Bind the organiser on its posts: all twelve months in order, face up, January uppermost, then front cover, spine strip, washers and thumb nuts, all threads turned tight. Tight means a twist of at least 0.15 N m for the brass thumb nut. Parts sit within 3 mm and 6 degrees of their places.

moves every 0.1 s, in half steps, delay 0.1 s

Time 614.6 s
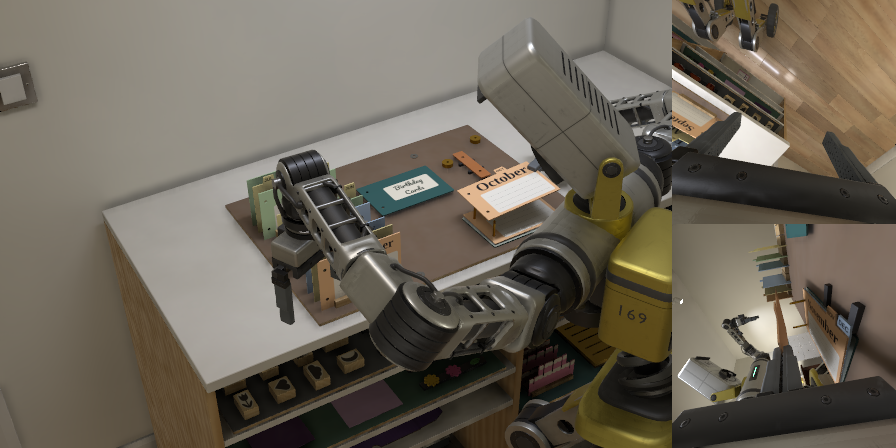C537 R585775656432508427505600506001e668737651 L477737521500600500439500421110e510696458

R503514499
hold
hold
hold
R501504503
R502508504
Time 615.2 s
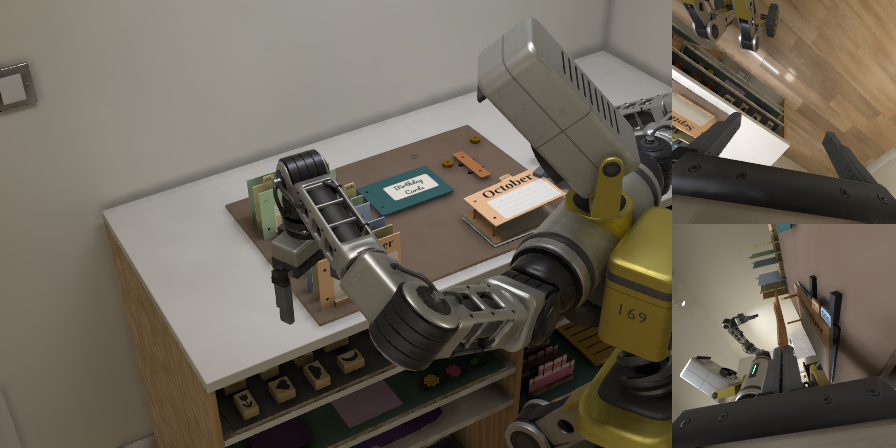C537 R587778655433507426506600504001e667737652 L477737521500600500439500421110e510696458

R501512503
R500514500
R500516500500502496500
R500518500505502491500
R498518499507500488500
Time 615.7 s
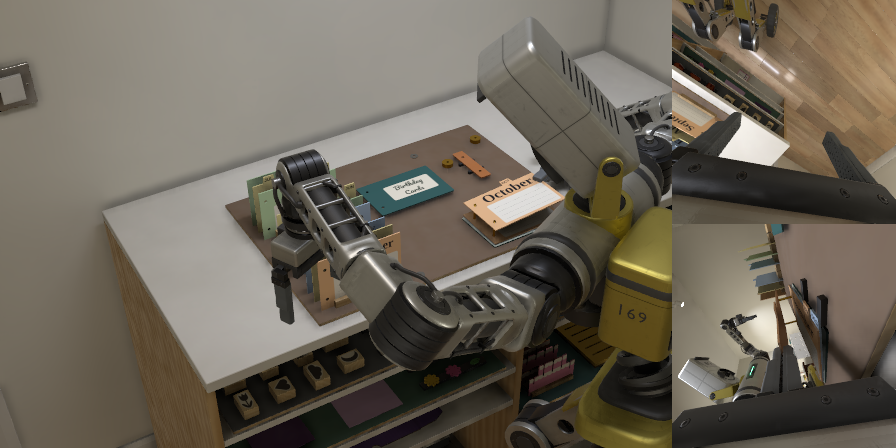C537 R587781656433508427507600504001e666737653 L477737521500600500439500421110e510696458

R498516499507500488500
R498508499505500491500
R500502500
hold
hold
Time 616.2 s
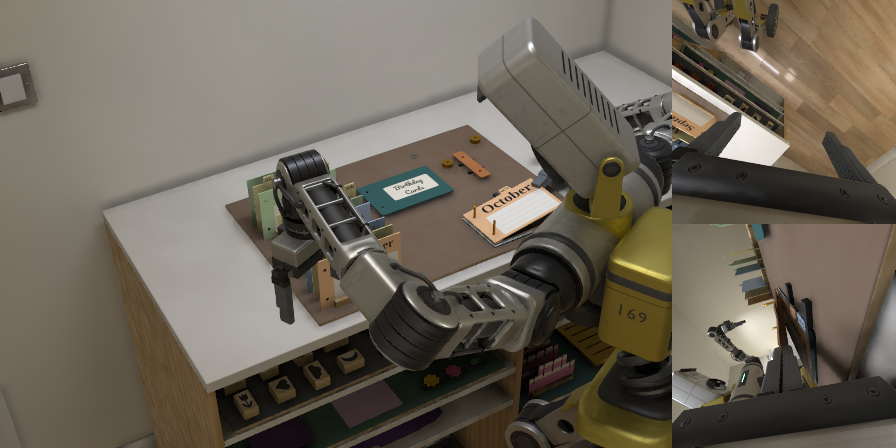C537 R587784655433517427516598508001e667737652 L477737521500600500439500421110e510696458

R500500500500500500516
hold
hold
hold
R500502500503500499500
R503506502507498499500
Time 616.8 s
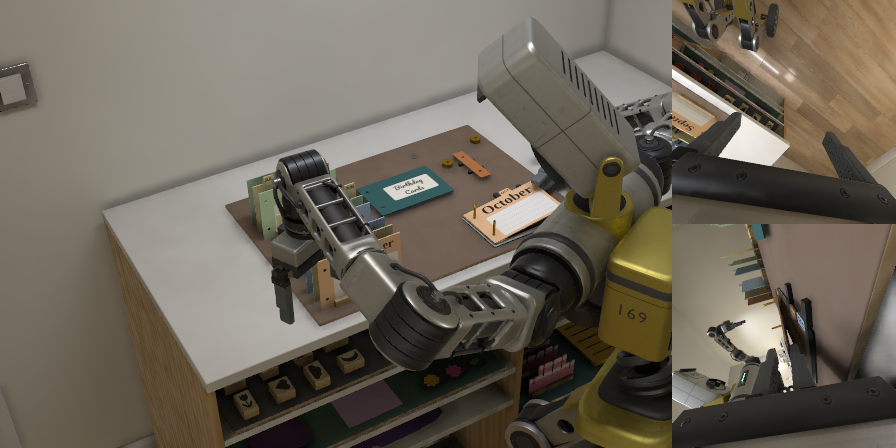C537 R587784655433517427516598509017e667737652 L477737521500600500439500421110e510696458

R508508509511498497500
R515510518516498495500
R522500526515500497500
R530484533508500498500
R524470527504500500500
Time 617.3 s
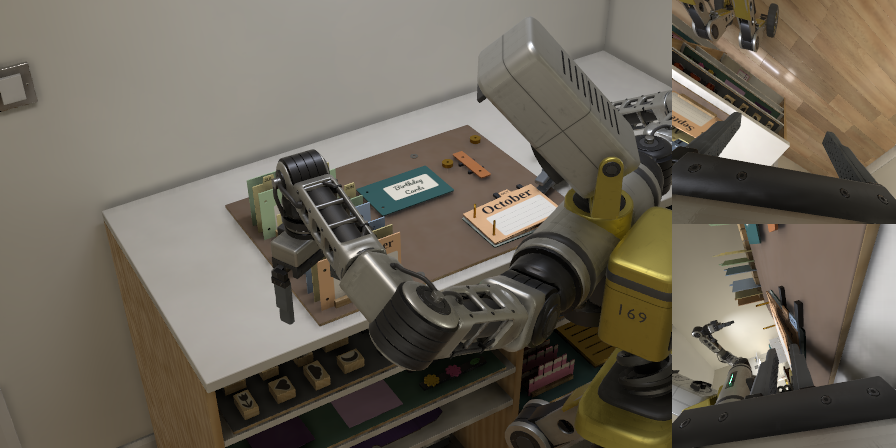C537 R590786659435527429518596519017e668737651 L477737521500600500439500421110e510696458

R504460509506498506500
R479462488511498513500
R455472470519498520500
R440480457523496524500
R432484450525496525500
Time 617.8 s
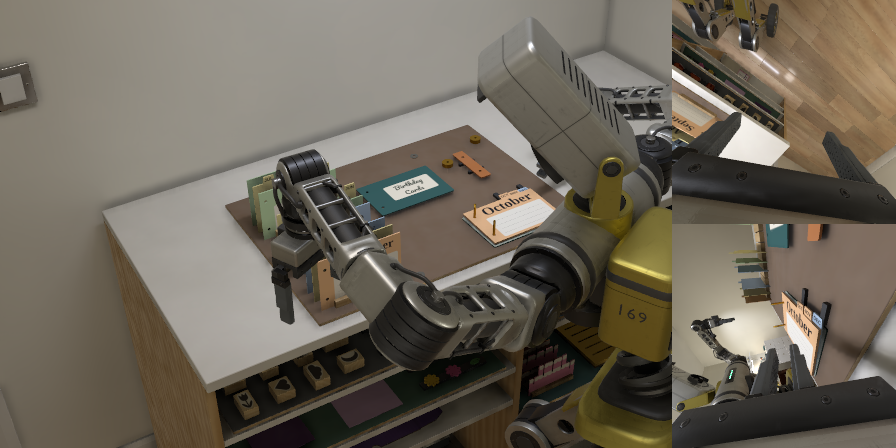C537 R588777659433528431510595529017e671736648 L477737521500600500439500421110e510696458

R430486449526498526500
R430486449525498528500
R430486449525496528500
R431488447526496526500
R432488445527496525500
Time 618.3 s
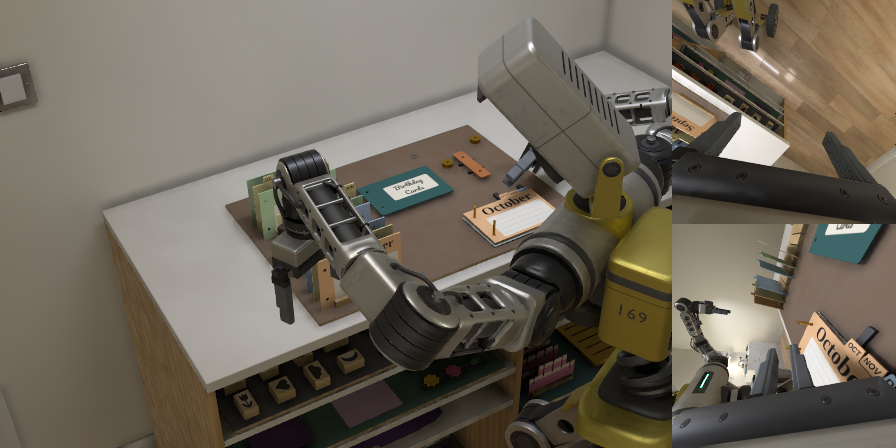C537 R569773645429527435485584552017e669736650 L477737521500600500439500421110e510696458

R432490445527496525500
R433494444529498526500
R433496444530498524500
R434496442528496523500
R434496442528496523500e438490536 Le501500498
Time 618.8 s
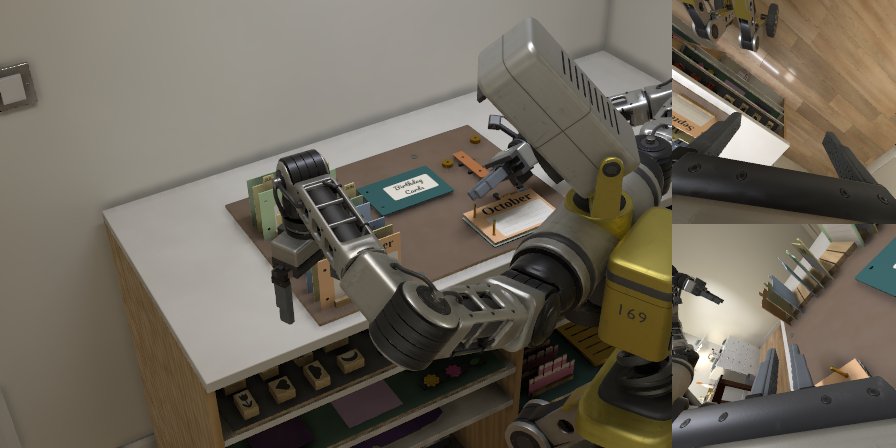C537 R550770630425527440465561571017e660736657 L477737521500600500439500421110e510696458

R436496443531498522500
R439496445532498520500
R444502445532500516500
R447504447533502514500
R452502447533502514500
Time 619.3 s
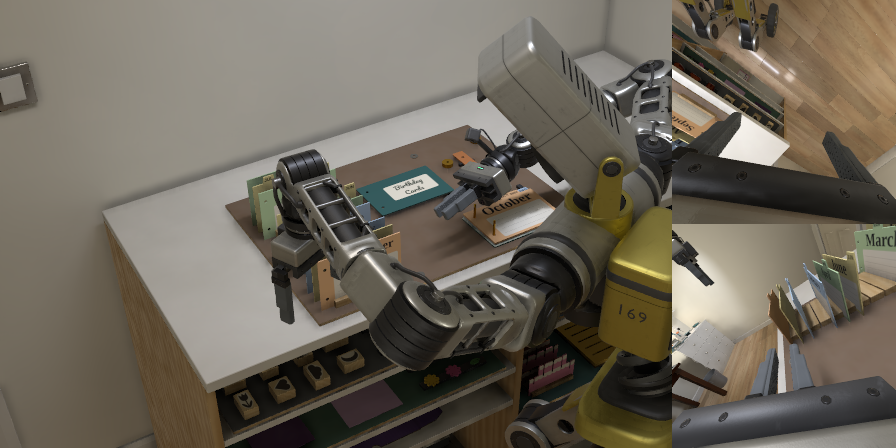C537 R532770614421529446454530584017e641733666 L477737521500600500439500421110e510696458

R452502450533502512500
R454506456528502511500
R454510463518502508500
R457514471510502503500
R458516476
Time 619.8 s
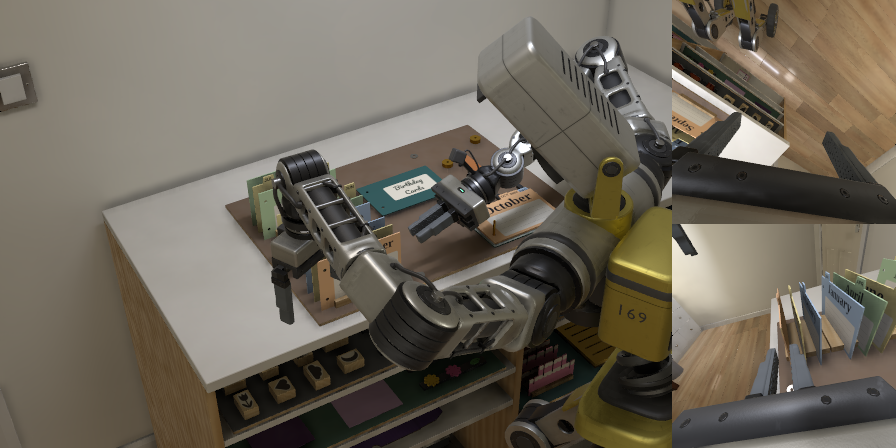C537 R519771601417534456454502589017e614721668 L477737521500600500439500421110e510696458

R466514483
R477508487500500500500
R488504493
hold
hold
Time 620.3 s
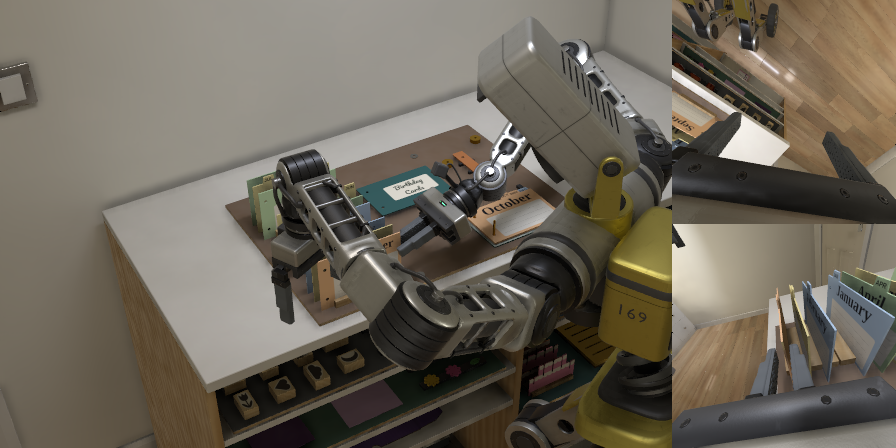C537 R511774597417534457454500589017e602722666 L477737521500600500439500421110e510696458

hold
R500500500500500500483
hold
hold
hold
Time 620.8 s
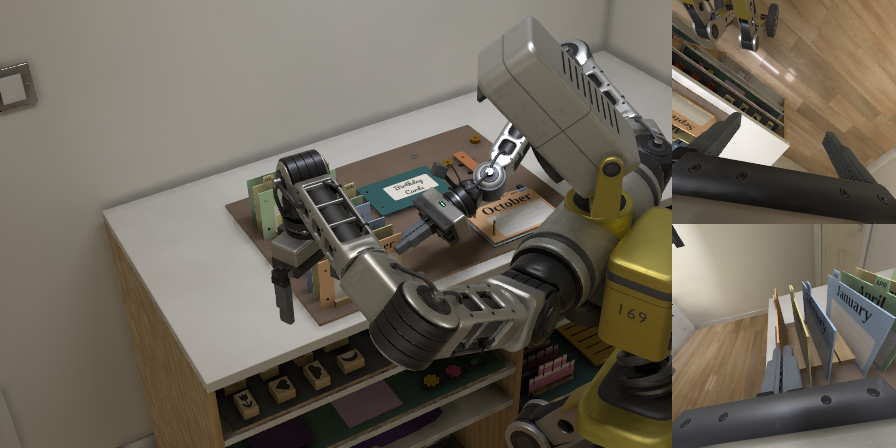C537 R511774597417534457454500589001e602722666 L477737521500600500439500421110e510696458

R502494501
R503484502
R507470504
R514454508497500498500
R523450516491498495500
R534462521483496493500
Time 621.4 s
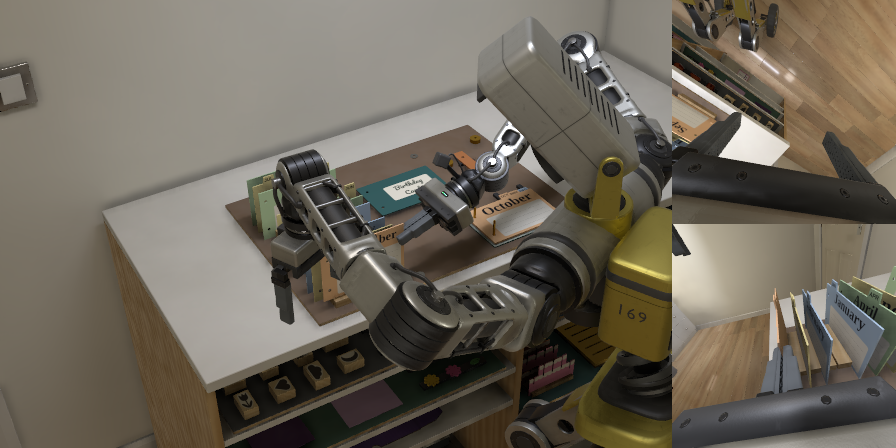C537 R513768598417534457454501589001e606716666 L477737521500600500439500421110e510696458

R543480529476496489500
R550492538471494486500
R555500540469494482500
R559504545469498482500
R559506545469498482500
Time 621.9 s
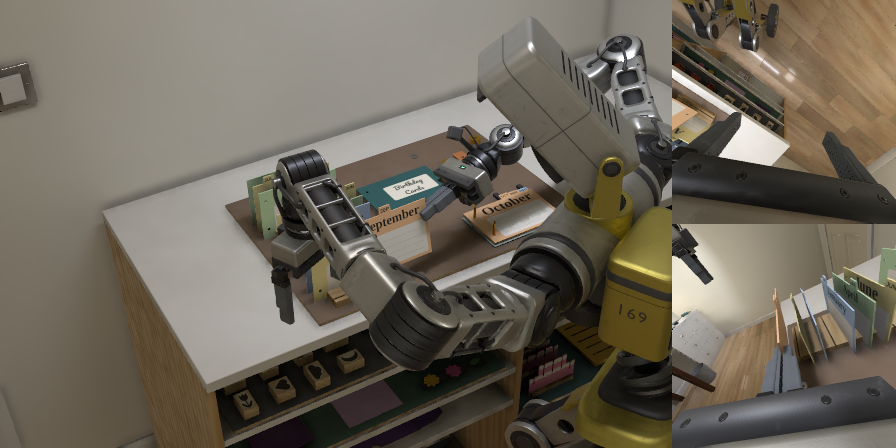C537 R525763606423533445452527584001e629722668 L477737521500600500439500421110e510696458

R561508546469498482500
R561508546469498482500
R561506546469498482500
R561508546470498481500
R558510547470500481500
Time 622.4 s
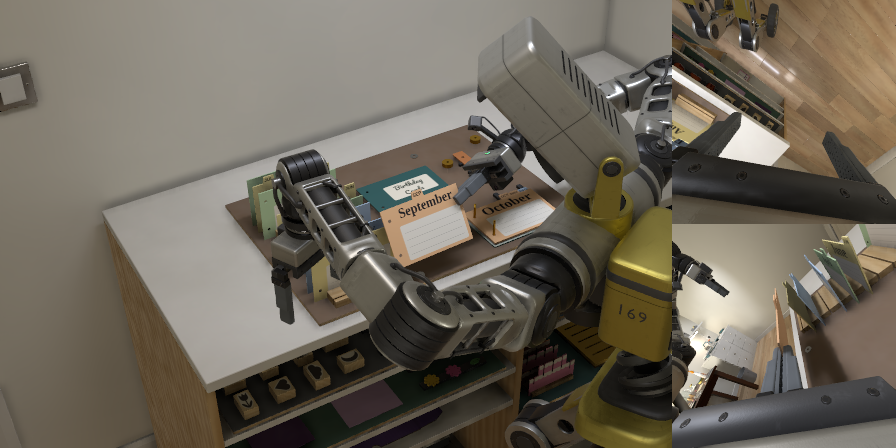C537 R542764619429527435458558570001e651731662 L477737521500600500439500421110e510696458

R557512549470500481500
R557514549471502479500
R557514549471502479500
R557516549471502479500
R557516549471504479500
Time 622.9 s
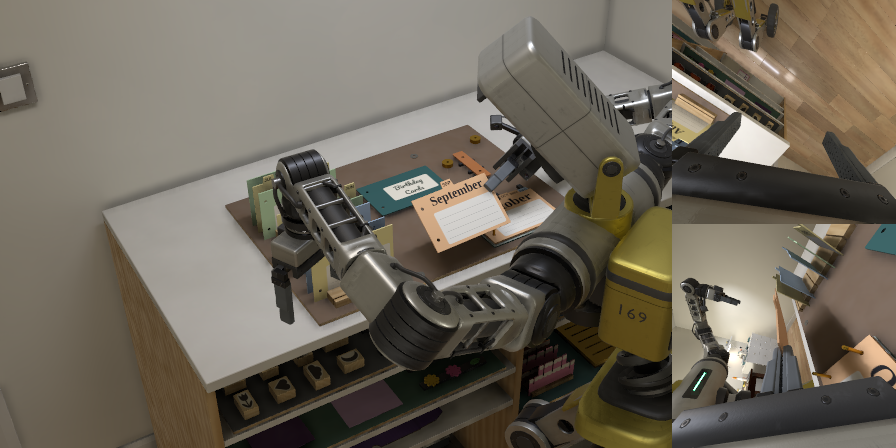C537 R559767632432520429472582550001e664737655 L477737521500600500439500421110e510696458

R557516549471504479500
R557514549472502480500
R556514550472502480500
R556514548471504479500
R553512544471504479500
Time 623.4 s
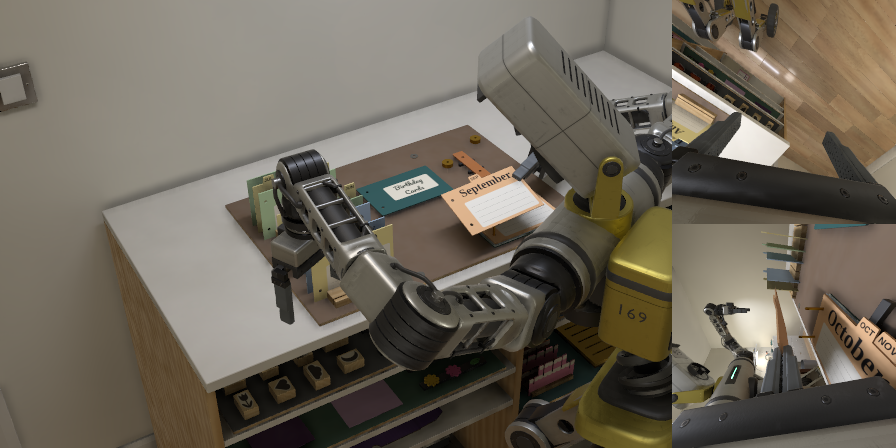C537 R576772646433513427491596525001e669738650 L477737521500600500439500421110e510696458

R546514537476502482500
R534518529480502486500
R521520516487502490500
R510518506
R503512499
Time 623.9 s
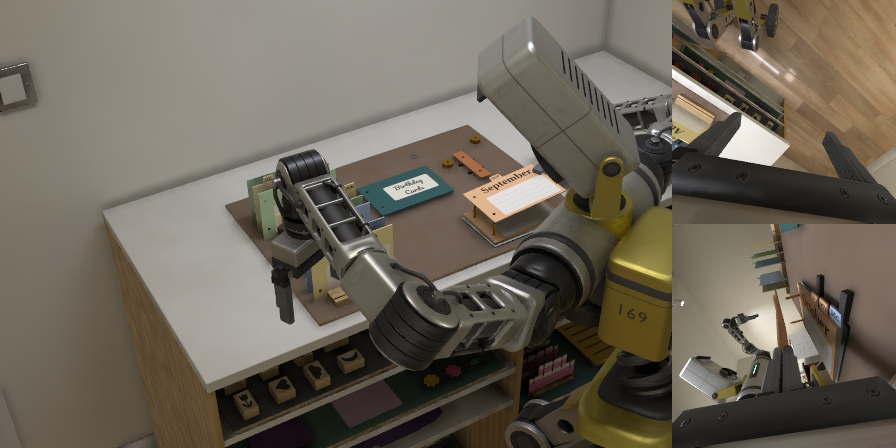C537 R587776655433508427507600504001e669738650 L477737521500600500439500421110e510696458

R500506500
hold
hold
hold
R498502499
R498506499498500499500
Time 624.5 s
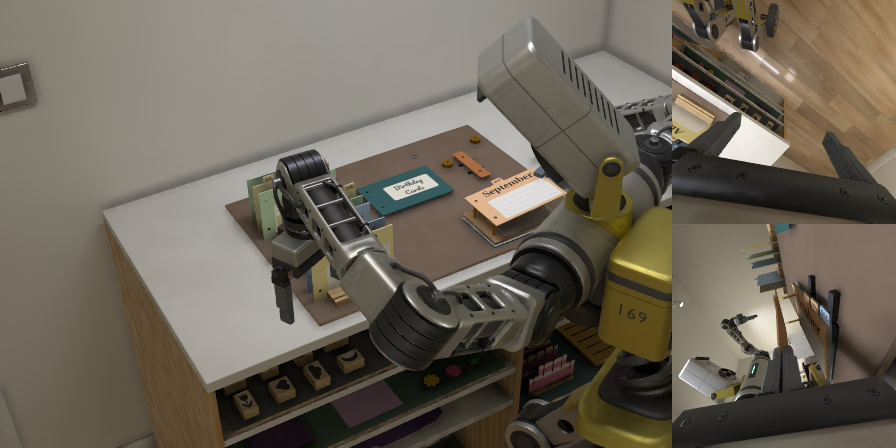C537 R587778655433508426507600504001e668738651 L477737521500600500439500421110e510696458

R498512499
R497514501
R498514499501500498500
R498516499503500495500
R498516499505500491500
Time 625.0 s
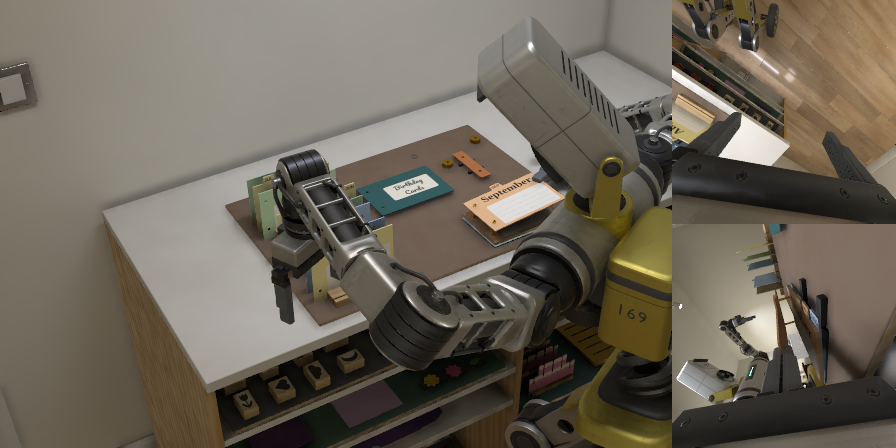C537 R587781655433509426508600504001e667738652 L477737521500600500439500421110e510696458

R499512502506500490500
R500506500
hold
hold
hold
R500500500500500500516
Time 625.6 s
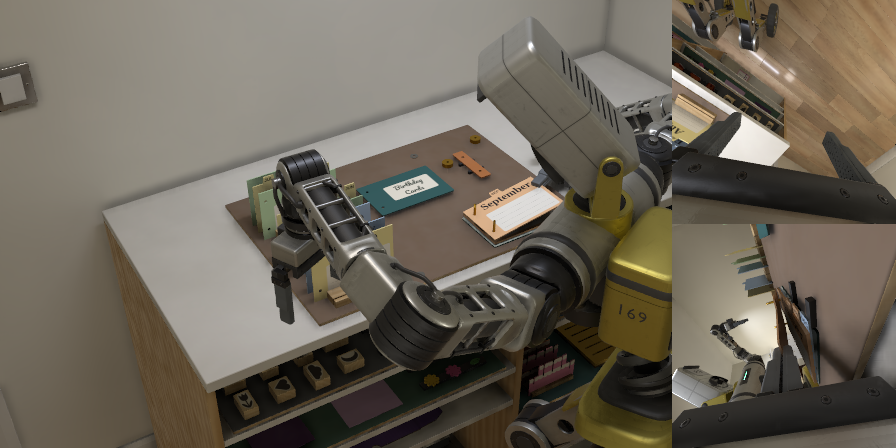C537 R586783655433514427514599507001e667738652 L477737521500600500439500421110e510696458

hold
hold
hold
R502502501503500499500
R502506504508498498500
R507506508511498497500
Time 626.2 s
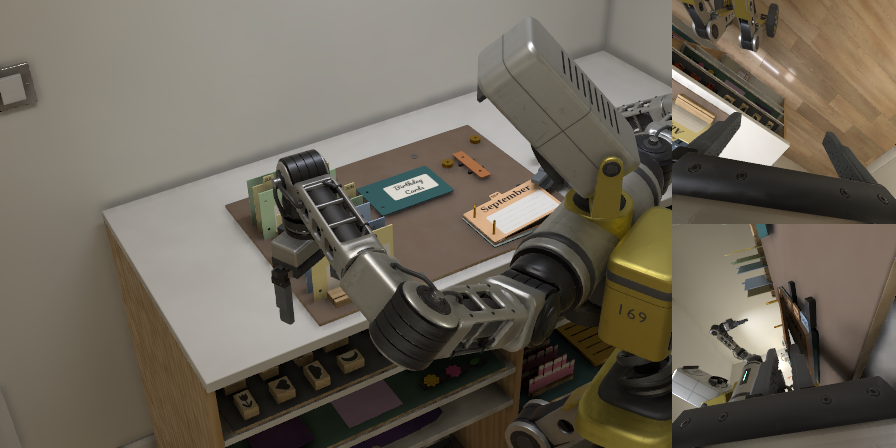C537 R587784655434515427514599508017e667738652 L477737521500600500439500421110e510696458

R515506518514500496500
R526498526514500496500
R531484531
R524470527506498501500
R512462516507496504500
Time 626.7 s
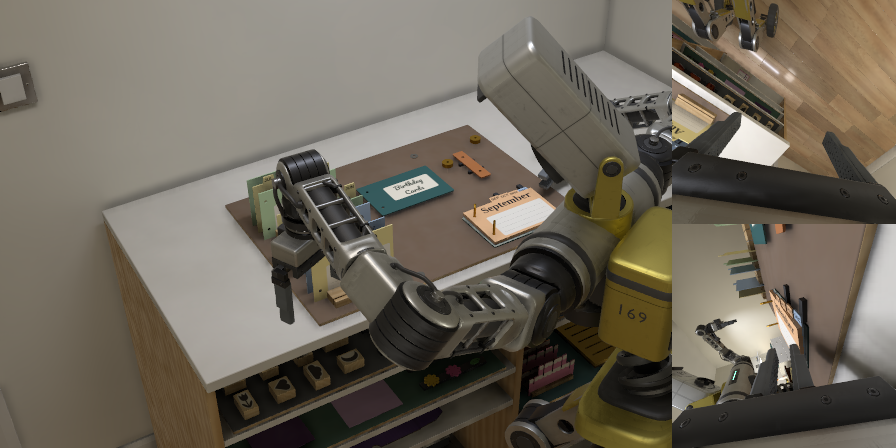C537 R592783660435525428517597518017e669738650 L477737521500600500439500421110e510696458

R497468501514494508500
R483482486522492510500
R475492479527492513500
R472498477531490515500
R471500474533490514500
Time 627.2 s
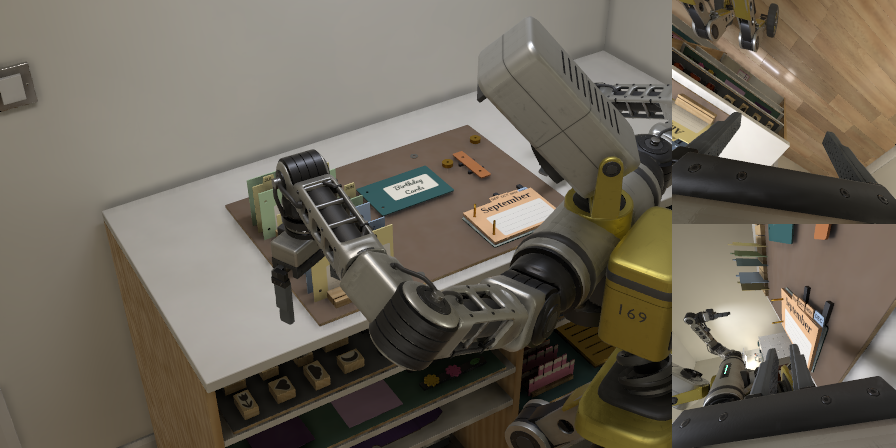C537 R590776660437532429508593535017e672738648 L477737521500600500439500421110e510696458

R469500473533490514500
R469500473531490515500
R470500476531490515500
R470500476533490514500
R471498474533490514500
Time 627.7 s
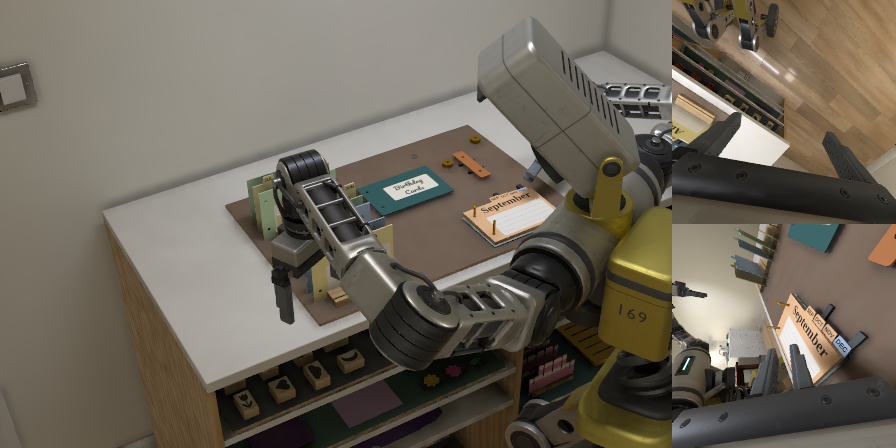C537 R582776653438544435491578562017e673738647 L477737521500600500439500421110e510696458

R471498474531490515500
R470498476531490515500
R470498476533490514500
R470498476533490514500
R470498476531490515500
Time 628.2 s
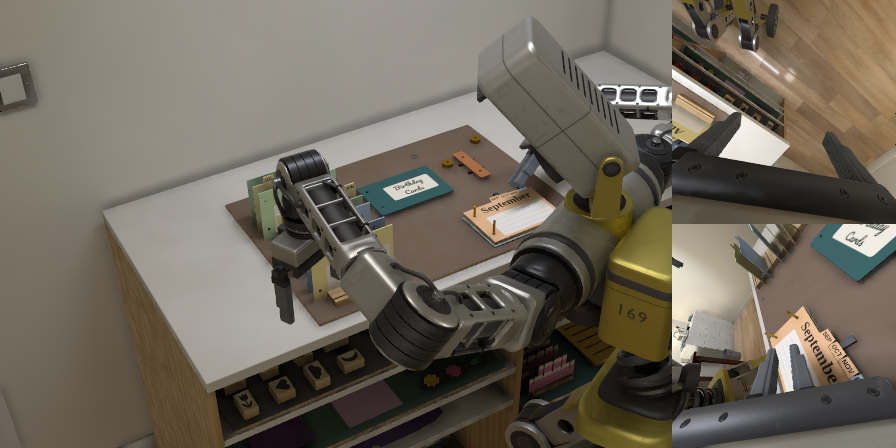C537 R573776646437555445475553581017e673738647 L477737521500600500439500421110e510696458

R470498476531490515500
R473498475532490516500
R473498475531490515500
R473496475531490515500
R473496475529490514500
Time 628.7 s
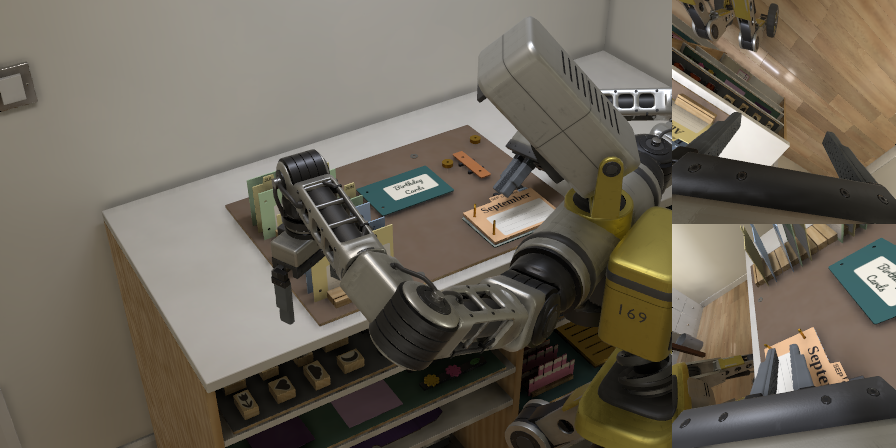C537 R565776639434561456461522589017e672738648 L477737521500600500439500421110e510696458

R479498481523492513500
R486500488516494509500
R492500493509496505500
hold
hold
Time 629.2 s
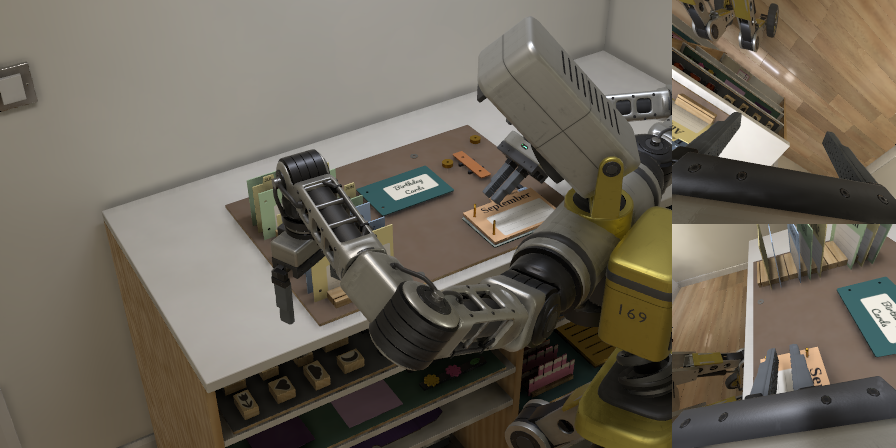C537 R560775635431562463453500588017e670737650 L477737521500600500439500421110e510696458

R500500500
hold
R500500500502500501540
R500500500502500501540
R500500500500500500540
R500500500500500500531
hold
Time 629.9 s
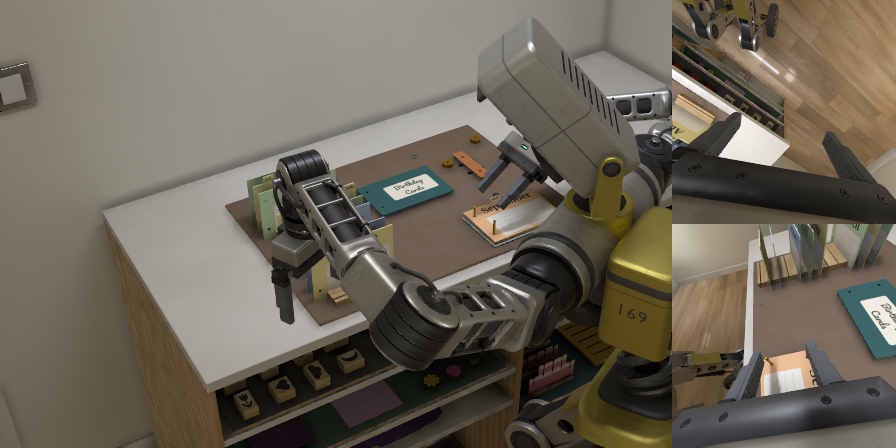C537 R560775635430562464453499588065e670737650 L477737521500600500439500421110e510696458

hold
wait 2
R498504499
R497512498
R493522496
R490528494
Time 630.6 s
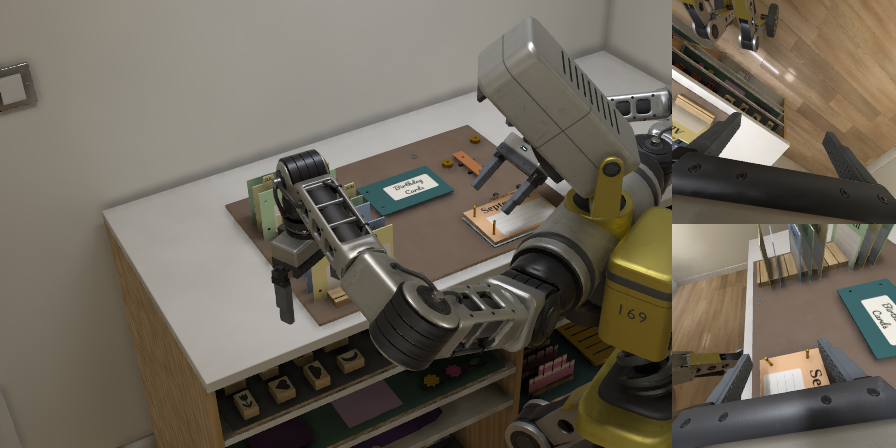C537 R559776634430562464453499588088e669737650 L477737521500600500439500421110e510696458

R488532493
R488534493
R490530494
R493524496
R495514497
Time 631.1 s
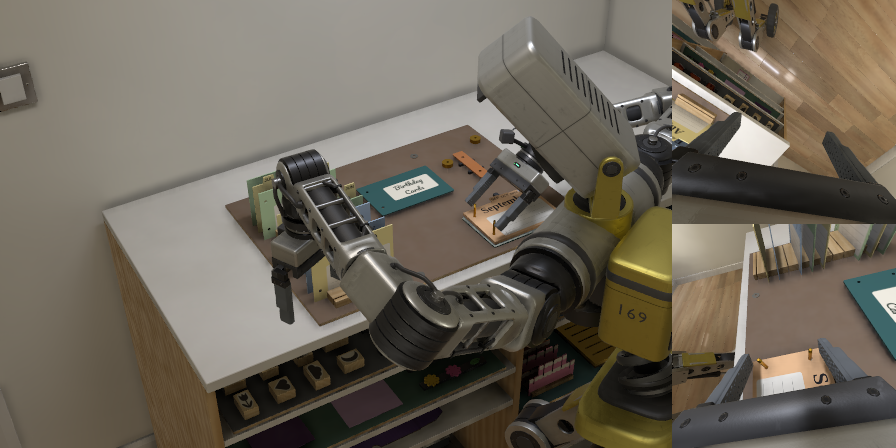C537 R556785633430562464453499588088e665736654 L477737521500600500439500421110e510696458

R498506499
hold
hold
hold
R500500500498500499472
hold
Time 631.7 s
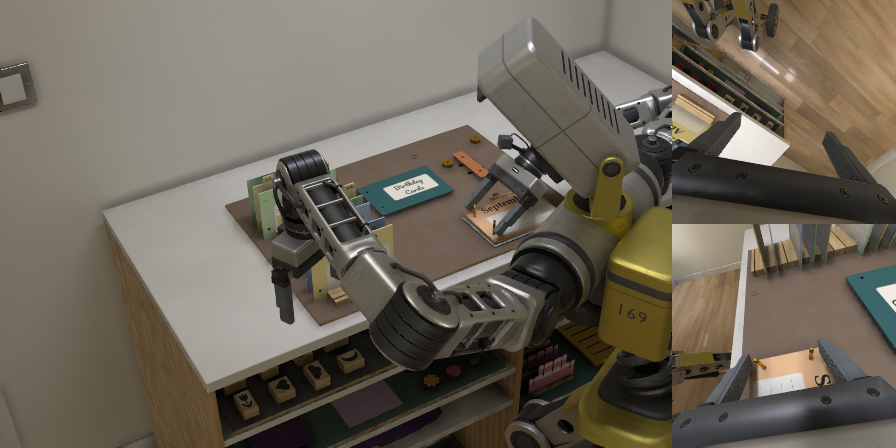C537 R556787632430562464453499588088e664736654 L477737521500600500439500421110e510696458

hold
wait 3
R501500498
R502500497
R505500491
R506500485
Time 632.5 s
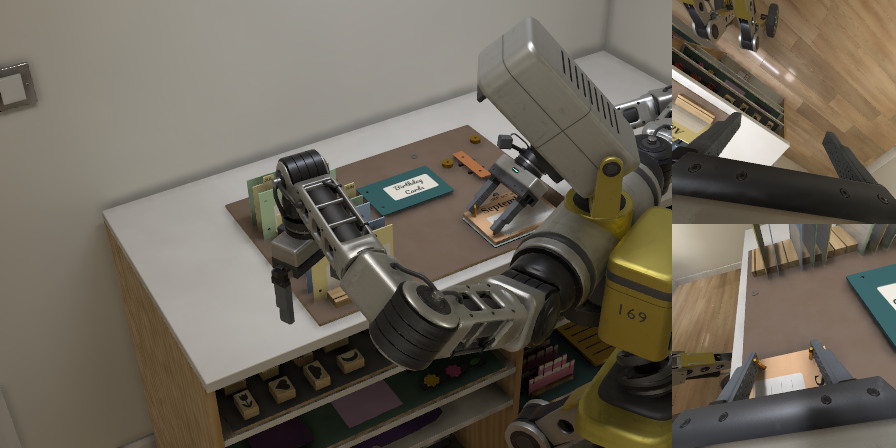C537 R556787632431562463453500588070e664736654 L477737521500600500439500421110e510696458

R506500485
R506500490
R504500493
hold
hold
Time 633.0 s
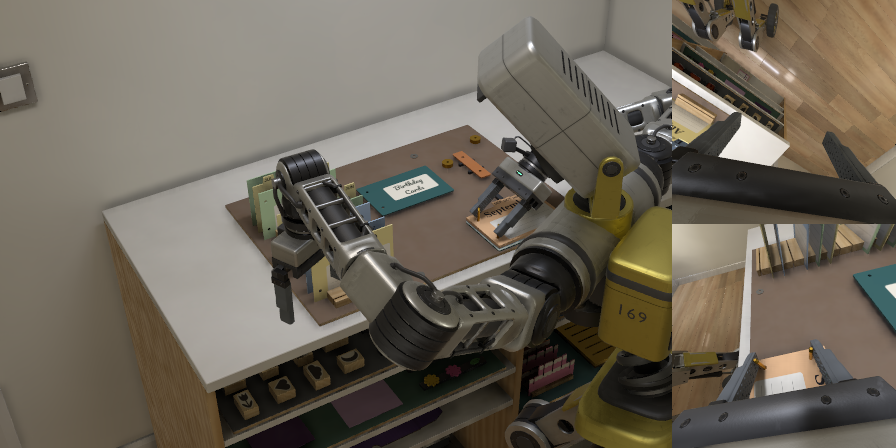C537 R557787629431562463453500588070e666736653 L477737521500600500439500421110e510696458

hold
R500500500502502501518
hold
hold
hold
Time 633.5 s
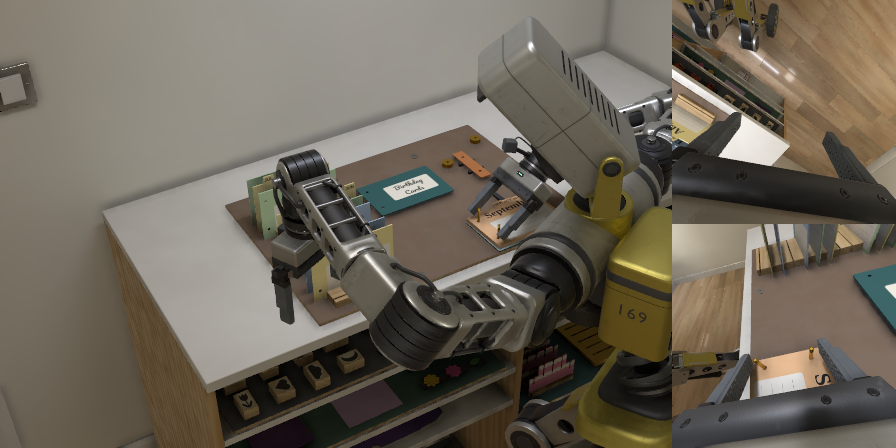C537 R557787629430562464454499589088e666736653 L477737521500600500439500421110e510696458

R495488497
R486468492
R480454491
R478450490
R483462490
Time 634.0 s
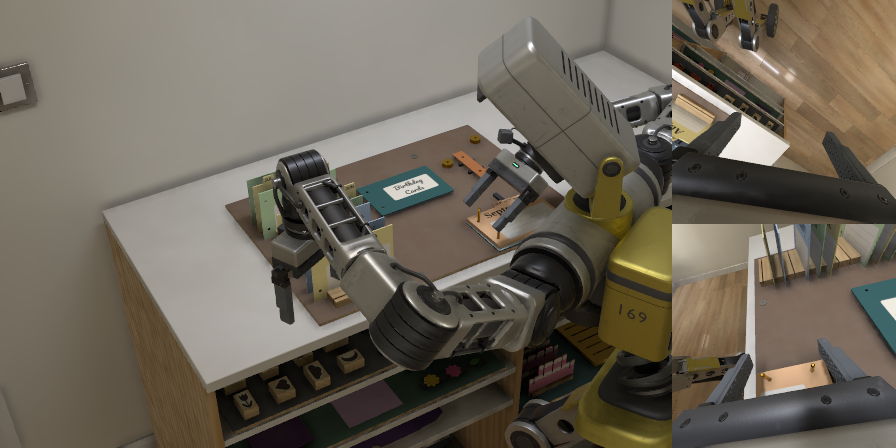C537 R554779627430562464454499589088e664736654 L477737521500600500439500421110e510696458

R491482495
R498496499
hold
hold
R489502496496496500460
R474504490490492501460
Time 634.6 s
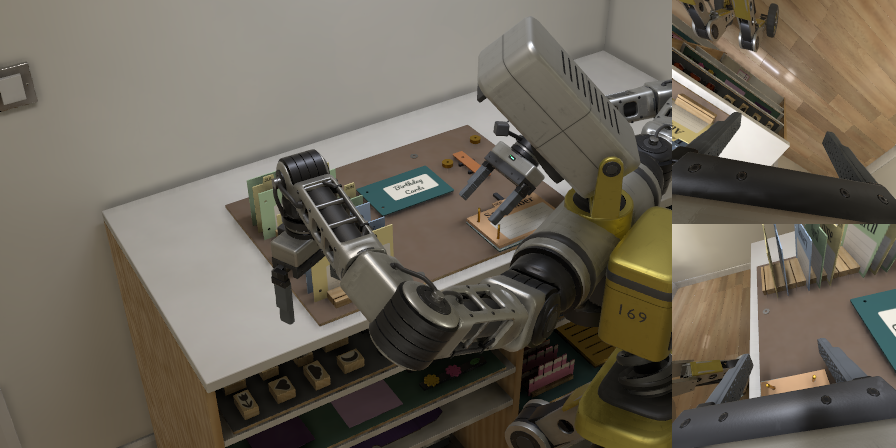C537 R552775627430562464454499589088e662735656 L477737521500600500439500421110e510696458

R450506483485486503460
R433508476478480506469e411488544 Le500500500
R424510471475476507500
R421508473475476507500
R424506471475478507500
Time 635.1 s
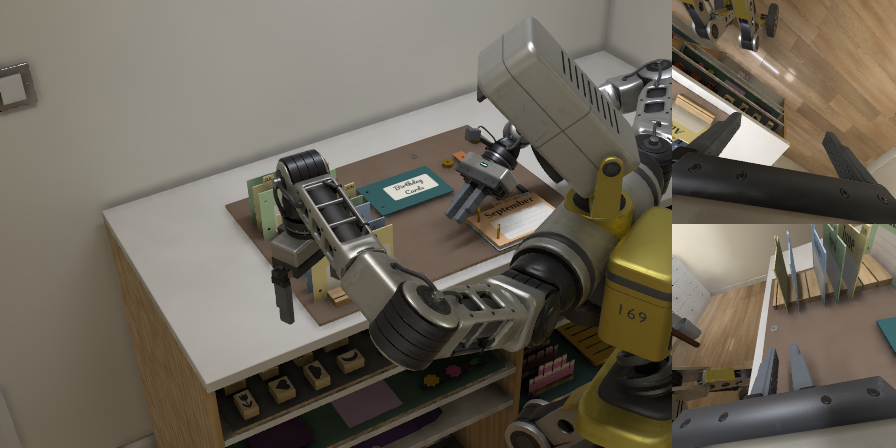C537 R538777621435552444441511580017e643733666 L477737521500600500439500421110e510696458

R429502471477482508500
R447494472487496511500
R462486474499510513500
R477480476508522514500
R484478475511530513500
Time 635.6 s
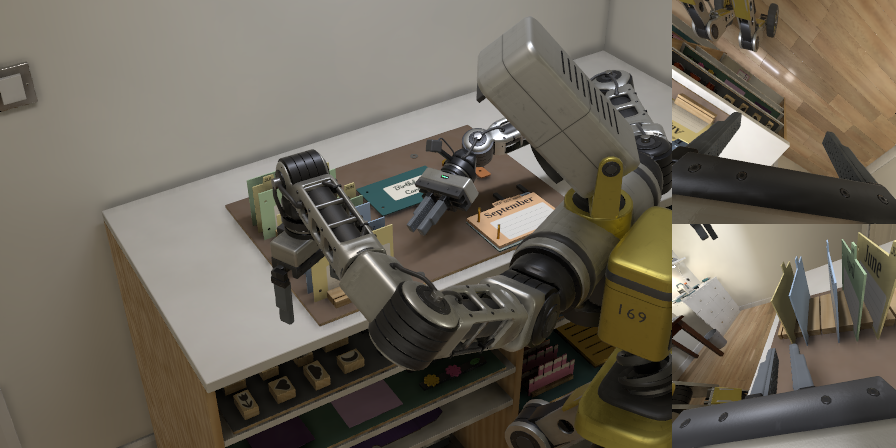C537 R521777614437538432432516572017e624740669 L477737521500600500439500421110e510696458

R484476475513532514500
R484476475510528515500
R477486480507520511500e442418488
R470500483506514506500e438454488
R464510482e436480487
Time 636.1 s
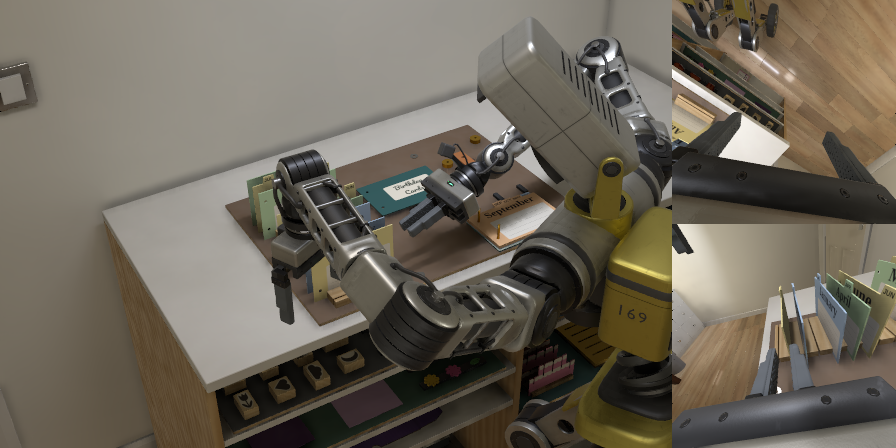C537 R516771607418534454451501587017e615721668 L477737521500600500439500421110e510696458

R464514482e444496489
R474512485e459504491
R483506490e475504495
hold
R498502499
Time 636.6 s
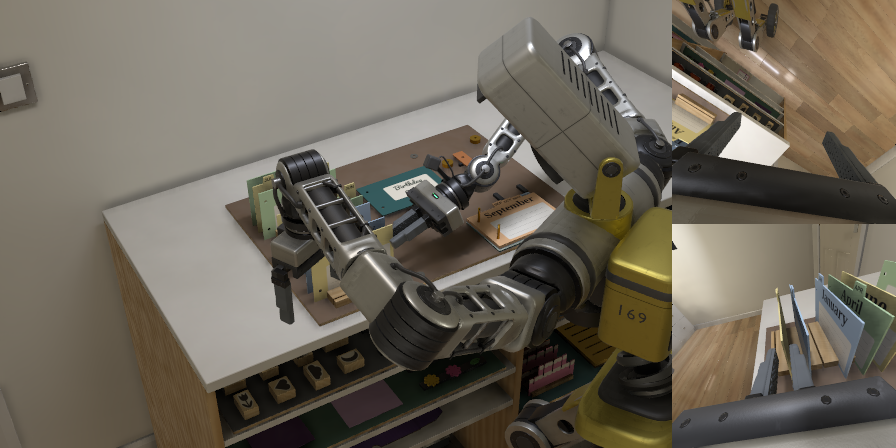C537 R508774603417534457454500589017e602719666 L477737521500600500439500421110e510696458

hold
hold
R500500500500500500483
hold
hold
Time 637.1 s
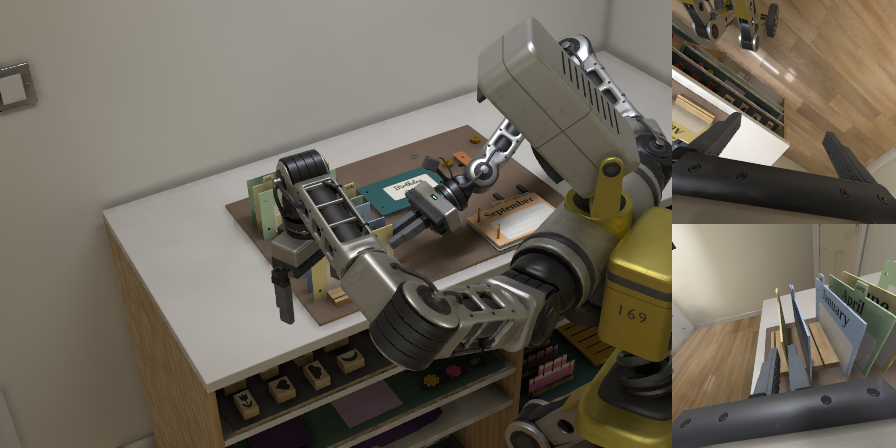C537 R508774603417534457454500589001e602719666 L477737521500600500439500421110e510696458

hold
R500498500
R502490501
R505478503
R510460506498500499500
R517448510495500497500
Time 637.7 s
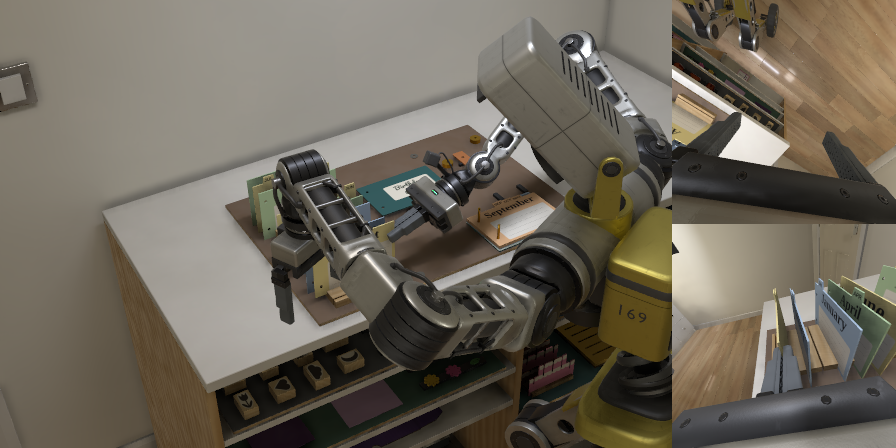C537 R509771603417534457454500589001e603717665 L477737521500600500439500421110e510696458

R530454517489500491500
R542470524483500486500
R552484530475500483500
R558492531471502481500
R561498535470502481500
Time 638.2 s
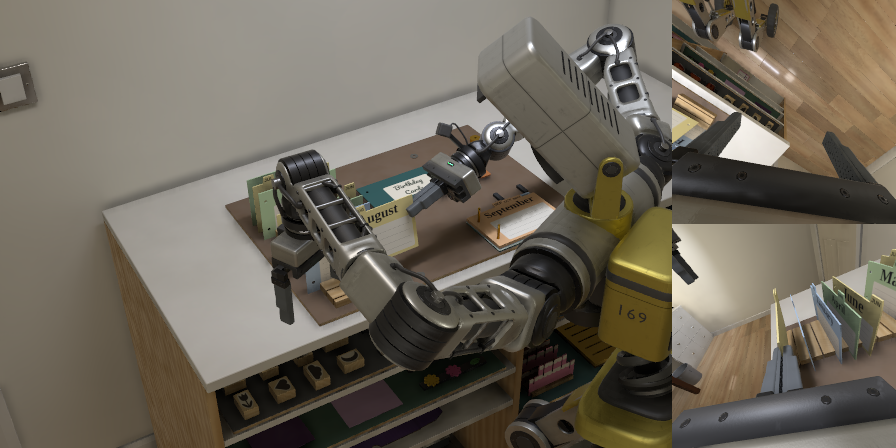C537 R520762609420536451455520587001e621715667 L477737521500600500439500421110e510696458

R560500536469502482500
R562502537469502482500
R562502537469500482500
R562502537469500482500
R562504537469502482500
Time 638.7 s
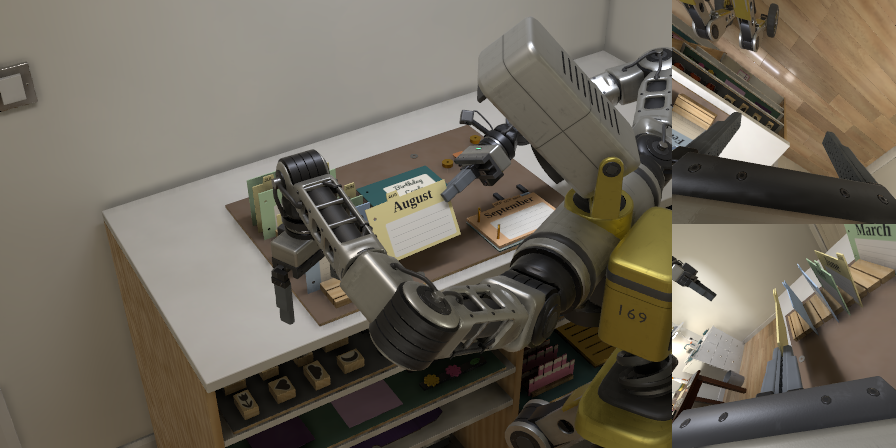C537 R537762619426533442463552577001e645727664 L477737521500600500439500421110e510696458

R562506537469502482500
R562510537471502481500
R562514537471502481500
R561516539469502482500
R561516539469502482500
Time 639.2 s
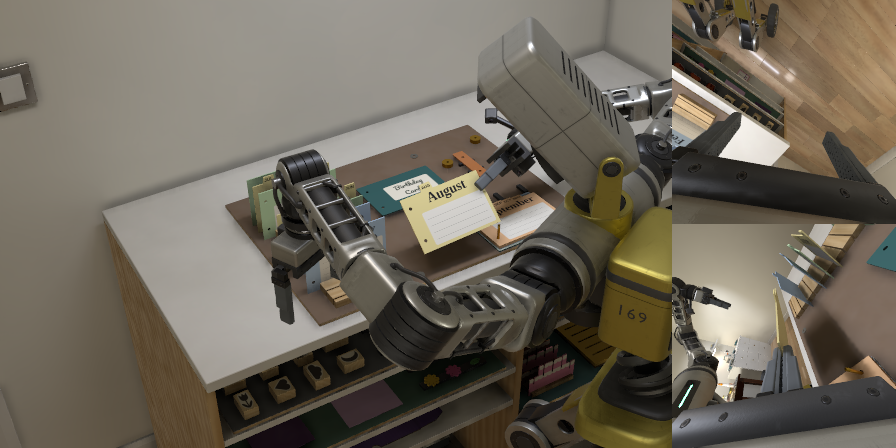C537 R554765630429527435476577559001e662736656 L477737521500600500439500421110e510696458

R561516539469502482500
R561516539469502482500
R561516539469500482500
R561516539469500482500
R561516539469502482500
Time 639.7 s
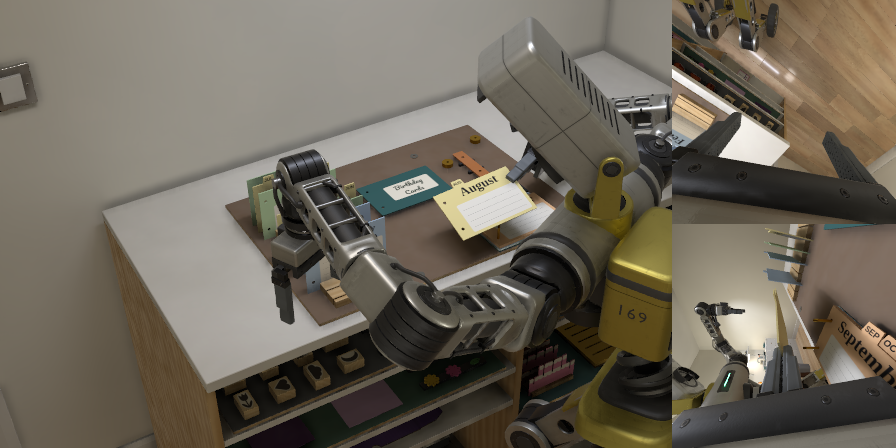C537 R572769640432518429491594532001e671740649 L477737521500600500439500421110e510696458

R561516539471502481500
R556518539471502481500
R546522533477502484500
R533526523484500488500
R518522513491500495500e491486511
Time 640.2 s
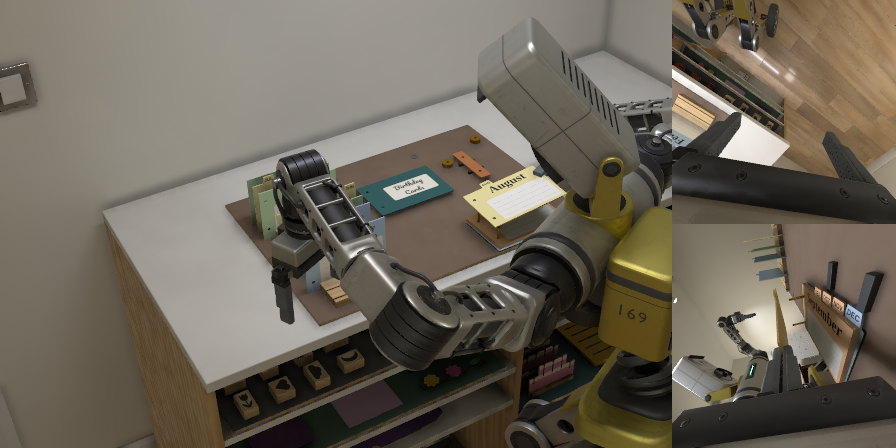C537 R587774650433510427507600507001e673740647 L477737521500600500439500421110e510696458

R507516504497500498500
R500508500
hold
hold
hold
R500504500
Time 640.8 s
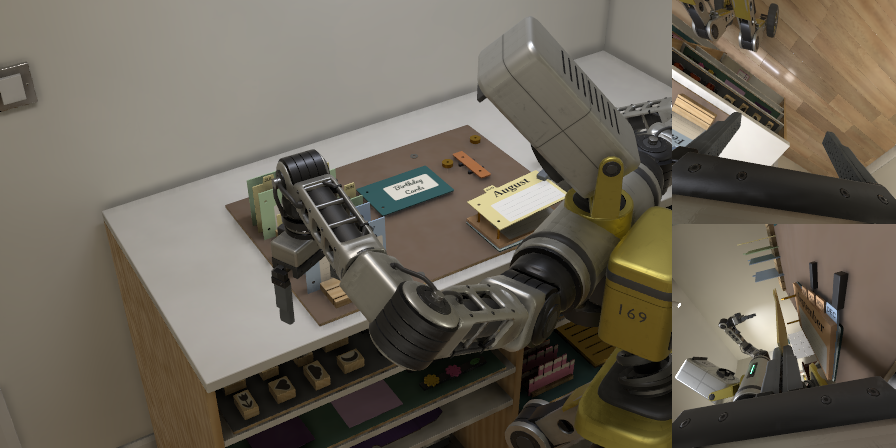C537 R588777651433509426508600504001e671738648 L477737521500600500439500421110e510696458

R503508499
R503512499
R500514500
R499516502503500499500
R500518500504500498500
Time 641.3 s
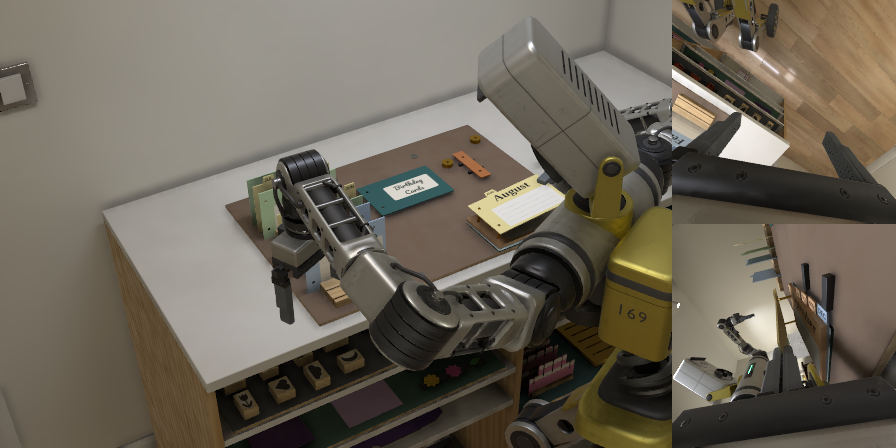C537 R588780651433509426509600505001e670738649 L477737521500600500439500421110e510696458

R498520499504500493500
R498518499503500490500
R498510499
hold
R500500500
